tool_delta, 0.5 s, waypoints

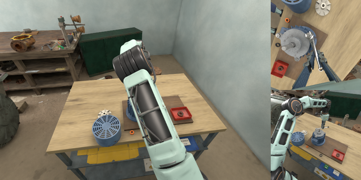R 7 536 663, 0 100 0, -78 0 63, 13. Base. Head -7 40. Camera 710, 0 65 76, 100 0 0

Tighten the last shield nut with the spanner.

R498504499501500492488 B500500500 E500499
